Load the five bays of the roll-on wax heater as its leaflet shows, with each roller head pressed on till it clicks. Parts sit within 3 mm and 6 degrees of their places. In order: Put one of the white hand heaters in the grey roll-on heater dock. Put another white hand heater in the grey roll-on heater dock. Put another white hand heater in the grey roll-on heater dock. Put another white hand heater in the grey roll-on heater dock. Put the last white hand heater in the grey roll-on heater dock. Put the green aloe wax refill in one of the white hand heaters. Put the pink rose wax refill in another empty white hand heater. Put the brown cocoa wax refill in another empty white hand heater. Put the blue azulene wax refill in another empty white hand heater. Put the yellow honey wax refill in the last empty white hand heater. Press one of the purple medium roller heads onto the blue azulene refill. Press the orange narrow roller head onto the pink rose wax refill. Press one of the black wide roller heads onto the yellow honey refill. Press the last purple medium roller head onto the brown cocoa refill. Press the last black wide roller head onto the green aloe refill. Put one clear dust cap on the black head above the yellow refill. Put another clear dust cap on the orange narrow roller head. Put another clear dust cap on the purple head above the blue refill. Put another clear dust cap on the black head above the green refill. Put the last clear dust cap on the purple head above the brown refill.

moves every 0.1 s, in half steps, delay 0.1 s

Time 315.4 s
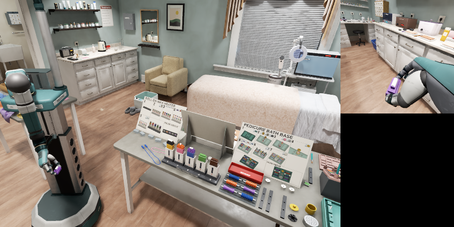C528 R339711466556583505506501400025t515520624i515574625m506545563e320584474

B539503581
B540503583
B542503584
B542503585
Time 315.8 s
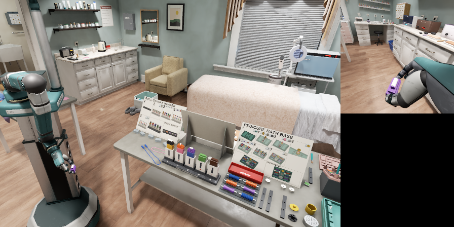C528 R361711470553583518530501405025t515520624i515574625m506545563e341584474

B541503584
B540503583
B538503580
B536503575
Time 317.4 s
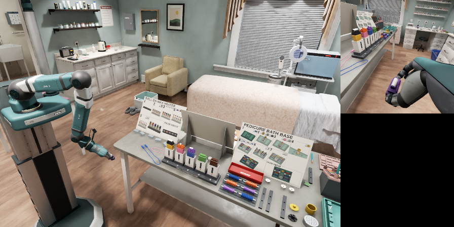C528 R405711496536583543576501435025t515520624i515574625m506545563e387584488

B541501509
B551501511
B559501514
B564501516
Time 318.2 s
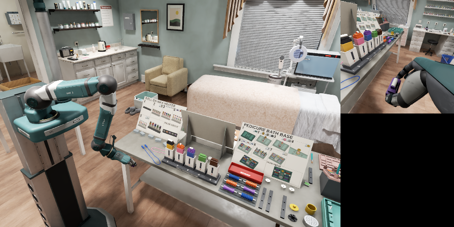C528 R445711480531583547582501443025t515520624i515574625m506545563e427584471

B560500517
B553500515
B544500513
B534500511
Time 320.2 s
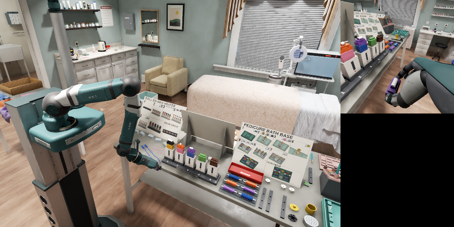C528 R481709474528583549586502448025t516520624i515574625m506545563e450579462

R604478512
R606476511
R605476509500500502500
R607476509
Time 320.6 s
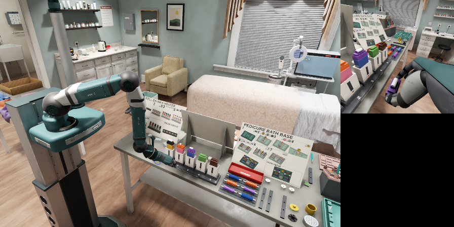C528 R503704477527583549586502449025t516520624i515574625m506545563e449575462

R607476509
R605478507
R605478507
R607476505498500500500
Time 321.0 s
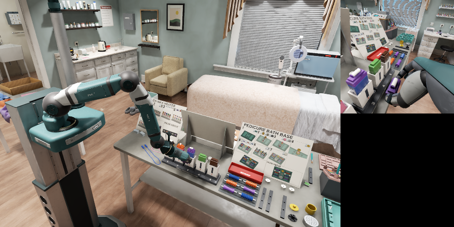C528 R525700480526583549586503449025t516520624i515574625m506545563e450576462

R607476505
R607478505
R605480506
R604482504
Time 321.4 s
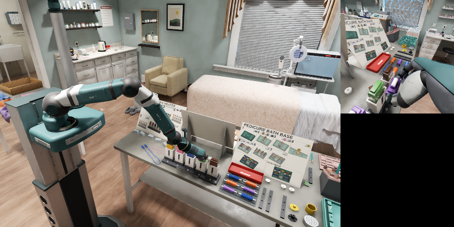C528 R547695482526584548586503449025t516520624i515574625m506545563e452584462

R598486503
R571498501
R542508498
R520508496
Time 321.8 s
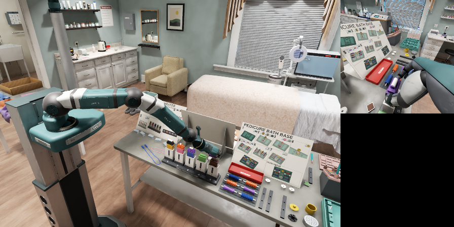C528 R563694483526584548586503449025t516520624i515574625m506545563e453598462

hold
hold
hold
hold
hold
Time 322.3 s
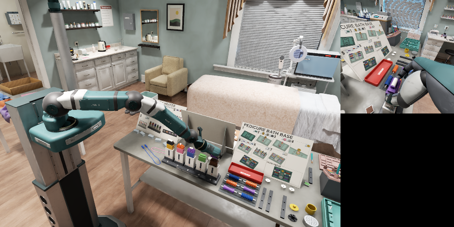C528 R564695483526584548586502449025t516520624i515574625m506545563e453599462

hold
R500502498
hold
R500500500t501525494
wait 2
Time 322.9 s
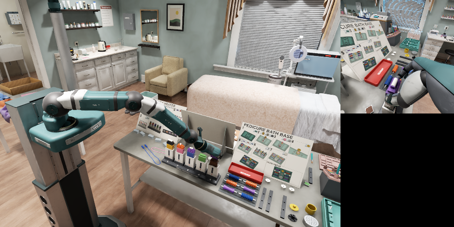C528 R564695483526584548586502449025t516519624i515574625m506545563e453599462

R500508500502502500500
R500516500
R500522500502502498500
R498520500
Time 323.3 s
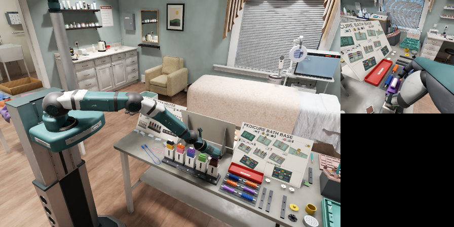C528 R564697483527583549585503448025t515519624i515574625m506545563e453602462

R498518500
R500514500
R500514500
R498518498
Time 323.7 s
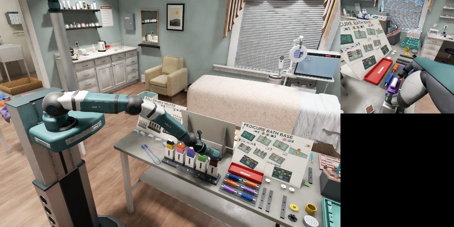C528 R564700483528582549585502448025t515519624i516574625m506545563e453605462

R498520500
R498520500
hold
R498512500
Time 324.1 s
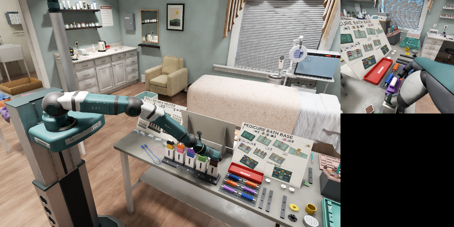C528 R564701483528582549585502448025t516519624i516574625m506545563e453607462

R498504500
R498498500
R498498500
R498498500
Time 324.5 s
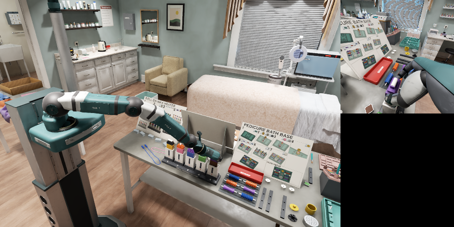C528 R564701483528583549585502448025t516519624i516574625m506545563e453606462

hold
hold
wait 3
R498498502
hold
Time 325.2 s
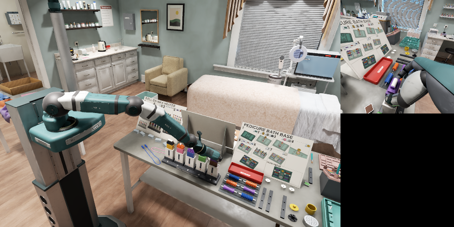C528 R564701483528583549585502448025t515519624i515574625m506545563e453605462

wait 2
Rt501513498i501487498
Rt501500500i500499500
Rt500498500i500502500
Rt500496500i500504500
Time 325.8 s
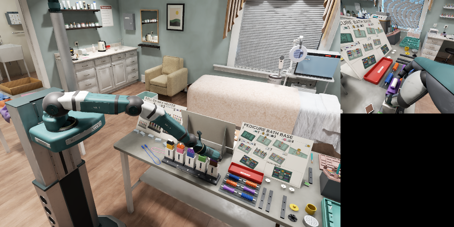C528 R564701483528583549585502448028t515517625i515576625m506545563e453605462

Rt500490500i500509500m500499503
Rt500492500i500510500m500500506
Rt500495500i500505500m500500506
R500500500t500499500m500500506
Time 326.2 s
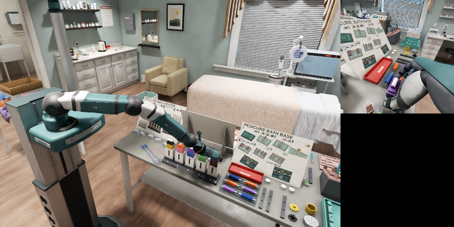C528 R564701483528583549585502448041t515509625i515585625m506544568e453605462

Ri500498500m500499505
Ri500499500m500499504
Rt500501500
hold
Rm500500501
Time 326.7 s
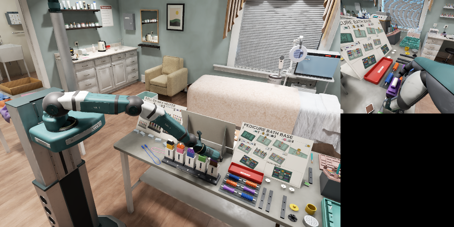C528 R564701483528583549585502448039t515510625i515584625m506543574e453605462

R500492500
R500476500
R491464485496498501500t500504500i500495500
R477464462490496500500
R462476436484494501500i500495500
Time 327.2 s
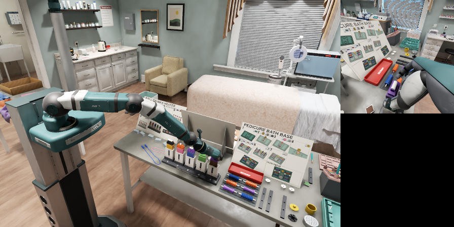C528 R563696481527584548586501449036t515511625i515582625m506543574e453597461

R451492419480494500500t500503500i500497500
R442506413478492500500t500499500i500499500
R437510412476492502500t501506499i501493499m500500499
R434510414476492502500t500502500i500499500m500501500
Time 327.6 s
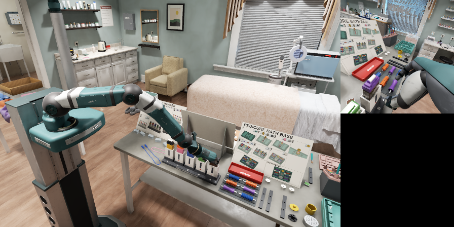C528 R552695464526589536588493453032t515514625i515578625m506543574e452585453

R432510417476490502500t500507499i500494499m500500499
R429510419474490505500t500499500i499503500m500500501
R427510420474490505500t500499500
R423510422474490505500
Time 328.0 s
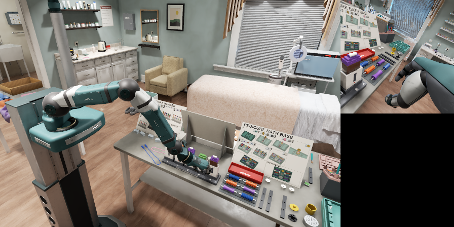C528 R538697446523595522591487461026t515518624i515575625m506543574e450577446

R419512425475490507500
R417512432475490507500
R415512434475490507500
R411512437475488509500
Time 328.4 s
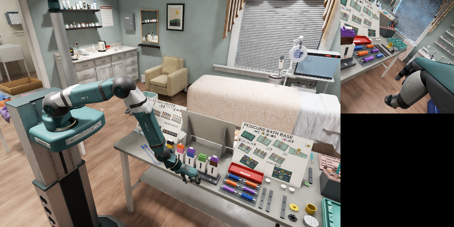C528 R521700431519598506594484471029t515517624i515577625m506543575e447572438

R408512439475488509500
R407514444475488509500
R403514448473488509500
R402514453474486511500
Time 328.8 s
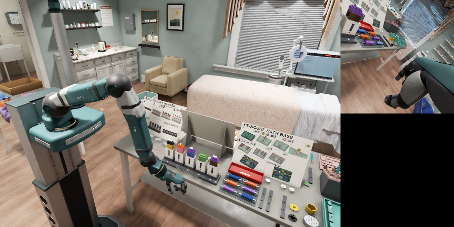C528 R502702418514598489597484482029t515517624i515577625m506543575e444569431

R399514457474486513500
R397514460474486513500
R396514466474486513500
R395516470474486513500
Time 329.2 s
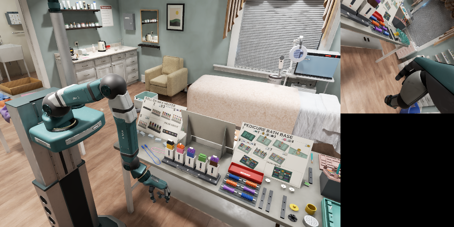C528 R481705409508595471599490495029t515517624i515577625m506543575e442569423

R396516476476486512500
R410514484480488512500
R433510490484490511500
R460506493
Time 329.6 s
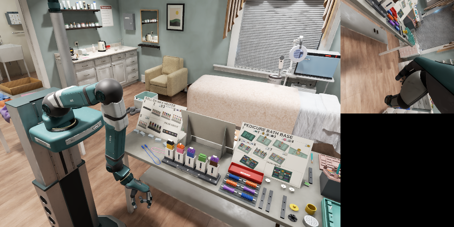C528 R461707404504590457600498505029t515517624i515577625m506543575e440572417

R483502495496498503500
R495500497
hold
hold
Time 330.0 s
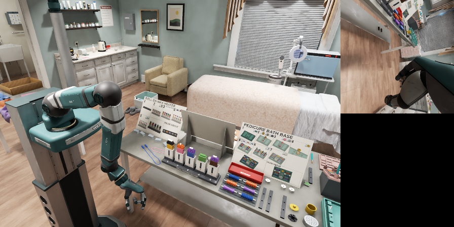C528 R458708404503589454600500507029t515517624i515577625m506543575e440572416

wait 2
B496500501
B490500503
B482500506
B474500509
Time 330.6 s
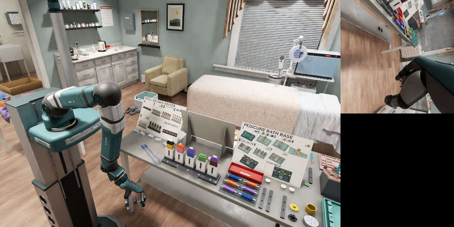C528 R456708405503589454600500507029t515517624i515577625m506543575e437572418

B467500511
B460500513
B454499516
B448499518
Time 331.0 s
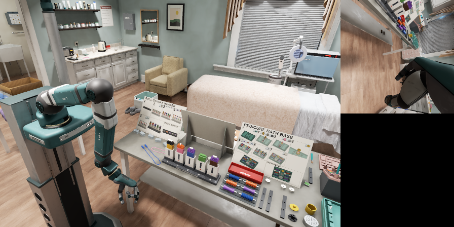C528 R445708415505589454599500511029t515517624i515577625m506543575e424572429

B443499518
B437499519
B433499522
B430498523
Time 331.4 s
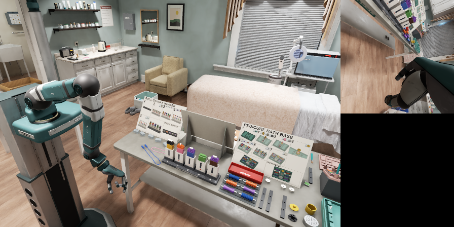C528 R426708432507589455599500516029t515517624i515577625m506543575e403572445

B427498524
B425498524
R500500500 B424498523
B425498524
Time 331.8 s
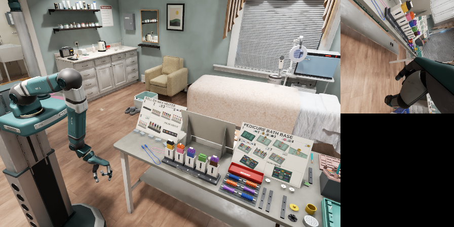C528 R400708451511589455597500523029t515517624i515577625m506543575e377572463

B426498523
B426498523
B429499522
B432499521
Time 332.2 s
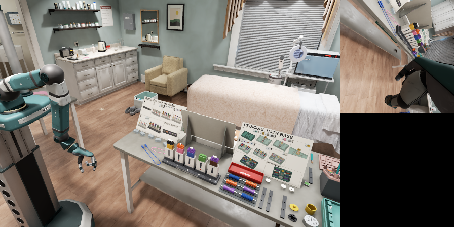C528 R373708468514589456595500530029t515517624i515577625m506543575e350572478

B435499521
B440499521
B445499519
R500500498 B450499516
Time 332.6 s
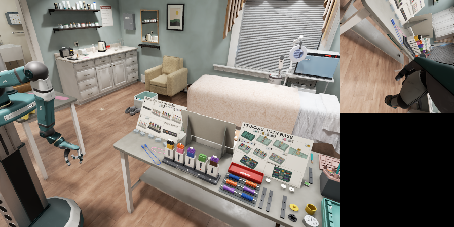C528 R350708482516589457593500536029t515517624i515577625m506543575e326572489

B456499514
B464499511
B471499509
B478500506
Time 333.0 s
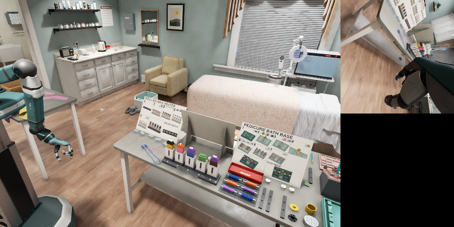C528 R333708490518589458592500539029t515517624i515577625m506543575e311572496

B485500504
hold
hold
hold
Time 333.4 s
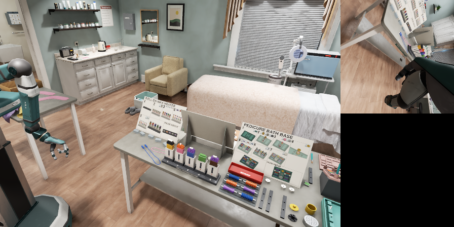C528 R328708491519589458592500540029t515517624i515577625m506543575e307572497

hold
hold
hold
hold
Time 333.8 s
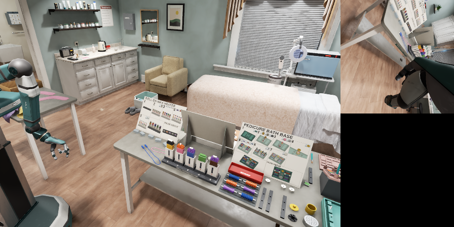C528 R329708491518589458592500540029t515517624i515577625m506543575e308572497

hold
B500500503
B500500511
B500500522
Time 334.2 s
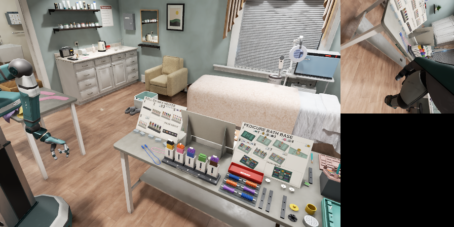C528 R329708492519589458591500541029t515517624i515577625m506543575e308572498

R500500502 B500500532
B500500541
B500500550
B500500558
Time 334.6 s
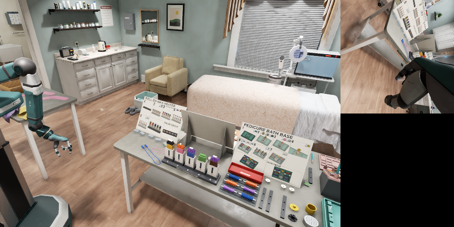C528 R330708504523589460587500549029t515517624i515577625m506543575e308572509

B501500566
R500500502 B501500571
B500500577
B500500580
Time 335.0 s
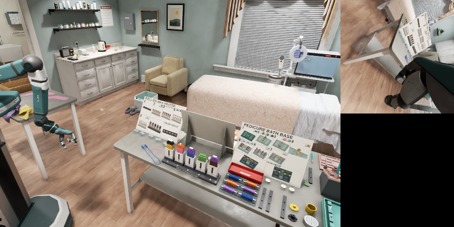C528 R330708527530589465576500565029t515517624i515577625m506543575e307572528

B500500583
B501500584
R500500500 B501500584
B501500585
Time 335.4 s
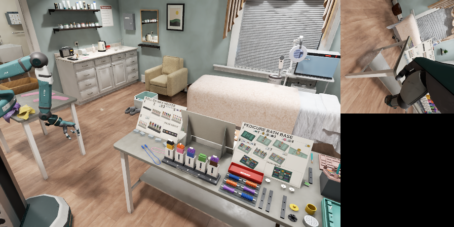C528 R322708554537589473558500581029t515517624i515577625m506543575e300572550

B500500583
B500500580
B500500575
B500500569
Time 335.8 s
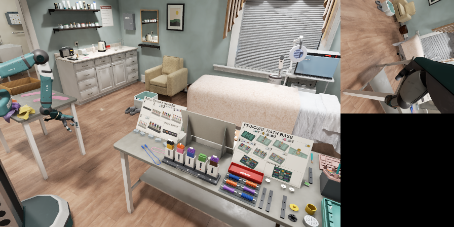C528 R309708578543589483537500593029t515517624i515577625m506543575e289572569

B500500562
B501500555
B501500546
R502500500 B500500537
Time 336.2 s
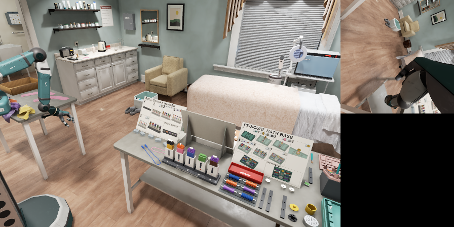C528 R296708594545589491521500598029t515517624i515577625m506543575e278572581

B500500528
B500500518
B500500508
R502500500
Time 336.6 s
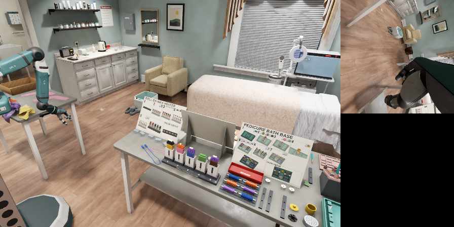C528 R290708600546589494513500599029t515517624i515577625m506543575e274572584

hold
R500500498
hold
hold
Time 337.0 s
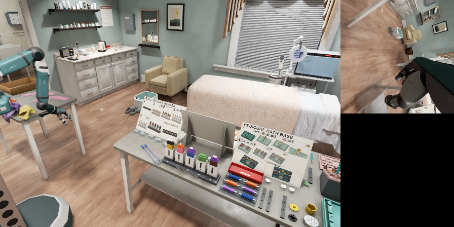C528 R290708600546589494514500599029t515517624i515577625m506543575e274572584

hold
B501500500
B504500501
B509500502
B514500504
